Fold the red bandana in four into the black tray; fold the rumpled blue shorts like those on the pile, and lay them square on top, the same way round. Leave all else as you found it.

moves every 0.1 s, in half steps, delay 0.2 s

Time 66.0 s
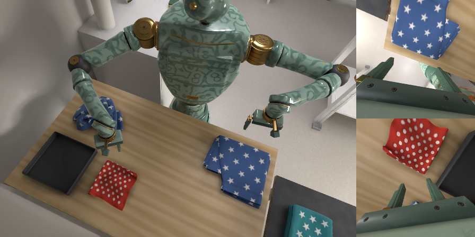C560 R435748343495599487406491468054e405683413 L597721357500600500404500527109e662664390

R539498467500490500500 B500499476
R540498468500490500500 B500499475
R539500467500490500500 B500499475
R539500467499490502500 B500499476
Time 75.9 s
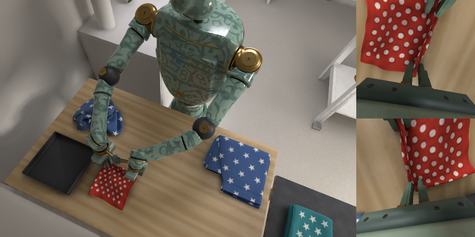C560 R427773335504598482460484409009e432699415 L456772322475597494535515593011e534698350

R498504496500500500495 L498502496499500502494
hold
R498504499 L501500498500500500500
hold
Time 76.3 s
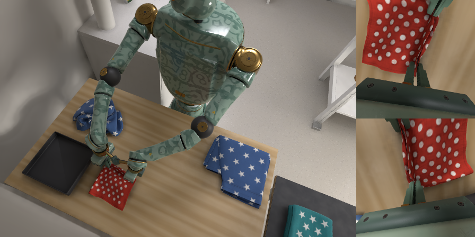C560 R427773334504598481461484409003e433699414 L455773321475597493535516592009e533698351

R499504502
hold
hold
hold
R500486500498500503500 L500484497496498502500
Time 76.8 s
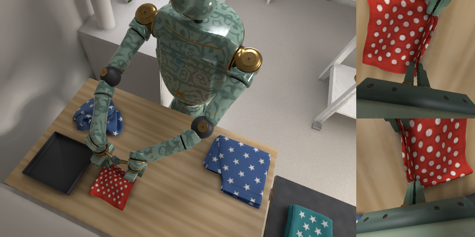C560 R427773334504598481461484409003e433699414 L455772321475597494535515592009e533698351

R500466497492500504500 L499464494492498504500
R498444493488502506500 L501444493486498504500e531474464
R499430489484502508500 L500432490483496505500e531464464
R500424484481502508500 L501426483482496506500
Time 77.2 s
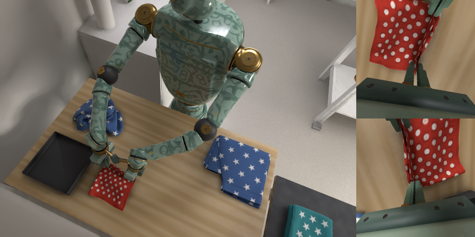C560 R426766333501597476461478411002e427698417 L455766319473595487533522592009e538695346

R500426477479502507500 L502426478481496508500
R499428469475502509500e476476511 L499428469477494510500
R498430460473504512500 L498432460473494512500
R497434452473504512500 L500436452473494512500
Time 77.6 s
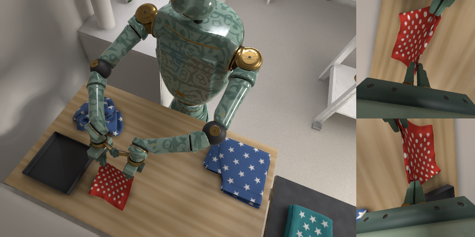C560 R426750328494592461461462416002e421693421 L455750314468590472528538588009e544688339

R498440445473502512500 L501440444473494512500
R499444440474502510500 L500446439474494510500
R497450439474502510500 L498450438477494510500
R496456443477502510500 L499458443481496508500
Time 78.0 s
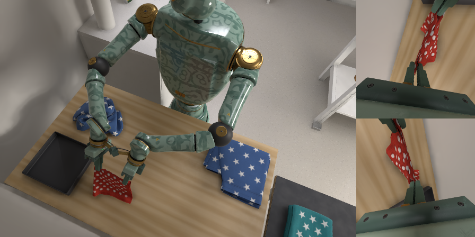C560 R425735314485580442463441428002e422690419 L455735301462578451519559579003e547684336

R497464449481502508500 L500464449482496506500
R498474460488502506500 L499472459485496506500
R498482473492502504500 L500480472489498504500
R499490489 L501490486
